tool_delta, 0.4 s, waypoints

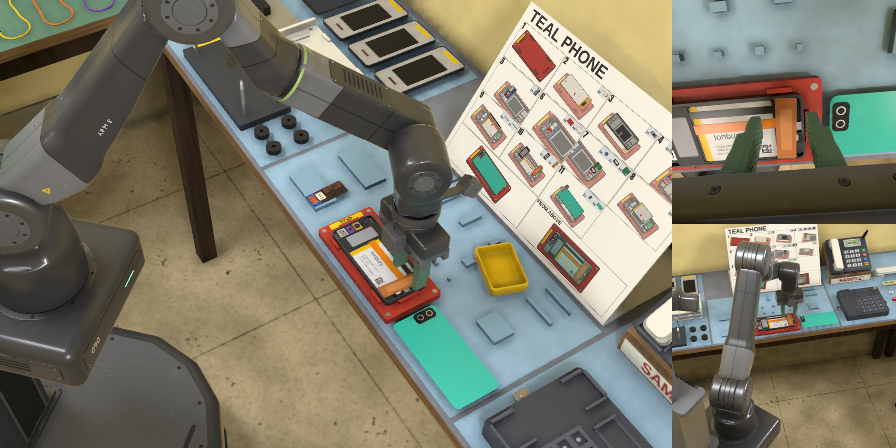R 112 1041 801, 0 100 0, 51 0 -86, 40. Base. Camera 1087, 0 76 65, 100 0 0

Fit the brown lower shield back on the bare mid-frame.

R486501504500500507460 B500500500
